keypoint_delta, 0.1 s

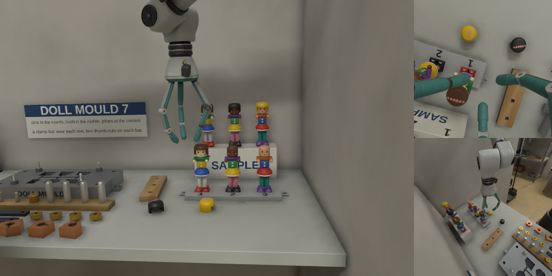R -62 172 873, 1 100 0, -95 0 32, 43, tips 0 -29 199, 24 14 199, -24 14 199. Base. Camera 344, -1 20 98, 100 3 0

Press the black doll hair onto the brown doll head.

R455551460506500508493499492t500499500i503501500m498502500 B500500500
